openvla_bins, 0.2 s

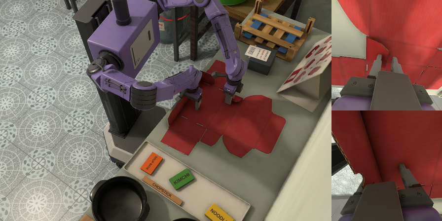R 119 -37 1668, 2 53 85, 85 43 -30, 72. L 307 -58 1631, 2 61 79, -52 68 -51, 30. Base. Camera 1387, -6 -55 -83

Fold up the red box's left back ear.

128 128 128 128 128 128 196 128 135 134 128 128 128 82 128 128 128
